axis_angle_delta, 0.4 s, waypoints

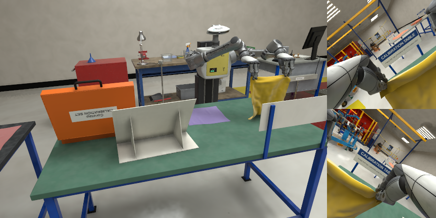R 832 -88 289, 34 -1 -94, 94 -3 34, 0, tips 16 37 135, 24 51 134, 6 50 135, -11 46 60. L 838 129 290, 35 -2 -94, -94 3 -35, 0, tips 17 -41 135, 26 -53 135, 6 -52 135, -11 -46 60. Base. Camera 1977 -888 630, -91 17 -38, 21 98 -5

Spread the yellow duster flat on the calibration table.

right position: 7.3 0.5 4.8; rotation: -0.02 -0.94 0.35 5.4; thumb: 0.4 3.5 -1.5; index: -0.4 -1.3 -0.7; middle: -0.1 -1.3 -0.8; ring: 0.0 -0.1 0.1
left position: 6.4 0.5 5.0; rotation: 0.00 -0.92 0.40 5.6; thumb: 0.4 -3.2 -1.4; index: -0.5 1.5 -0.7; middle: 0.0 1.2 -0.8; ring: 0.0 0.1 0.1
base: 0.0 -0.1 0.0
